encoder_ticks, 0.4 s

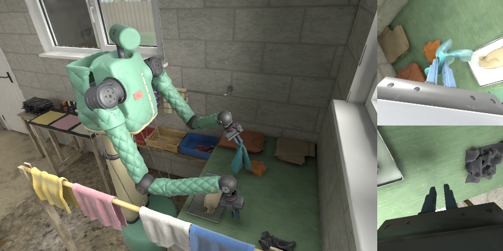R joints 18 5 -3 94 1 -98 -88, 807 -273 936, 24 -7 -97, 97 2 24, 19. L joints 22 18 -30 118 6 -107 -14, 725 143 1092, 45 14 -88, -62 -67 -42, 11. Torso joints 944. Base. Camera 942 -1041 1974, -36 77 -53, 92 40 -6
2252,2102,2013,3121,2062,935,1045,19,2296,2255,1710,3386,2120,828,1886,11,944,0,0,2048

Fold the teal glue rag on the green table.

2252,2102,2013,3122,2062,935,1045,19,2296,2255,1710,3387,2119,828,1886,7,944,59,2,2050
